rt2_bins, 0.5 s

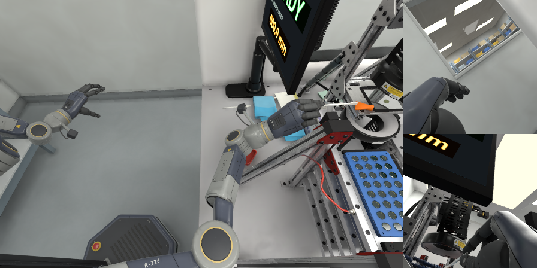R 796 -290 238, 87 -48 -8, -2 -21 98, 0, tips 15 39 125, 16 54 126, 6 44 66, -10 42 59, -22 41 53. L 398 379 88, 67 23 -71, -67 -24 -71, 96, tips 15 12 123, 21 -106 124, 4 -106 125, -13 -107 122, -28 -104 102. Camera 339 -355 666, 34 45 -83, 72 -69 -8

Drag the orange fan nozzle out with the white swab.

0 152 112 135 158 122 129 255 128 128 128 128 128 128 128 128 128 128 128 128 128 128 128 128 128 128 128 128 128 0 128 128 128 128 128 128 128 128 128 128 128 128 128 128 128
